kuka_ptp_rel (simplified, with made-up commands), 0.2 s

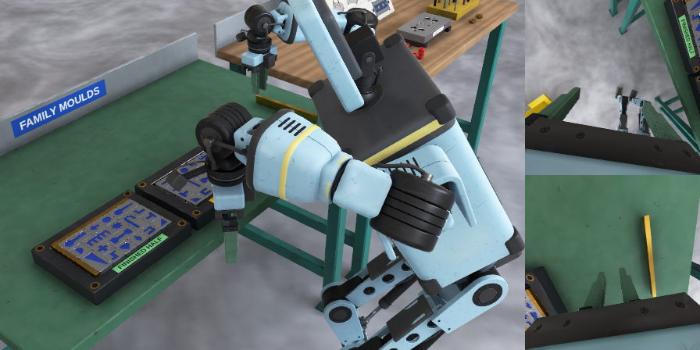R joints 111 109 -65 123 -79 100 59, 297 -524 120, 0 0 -100, -69 -73 0, 24. L joints 7 130 47 104 128 -94 40, 443 316 275, 0 0 -100, 0 -100 0, 110. Torso joints 327. Base. Camera 482 1172 997, -9 -81 -57, -99 11 0

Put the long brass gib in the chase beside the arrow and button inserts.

R: PTP_REL {A1 0.55, A2 6.14, A3 -1.41, A4 -2.94, A5 0.12, A6 -0.41, A7 -9.21}
L: PTP_REL {A1 0.05, A2 0.04, A3 0.04, A4 -0.13, A5 0.05, A6 -0.10, A7 -0.06}
SET_torso({t1 -0.8})
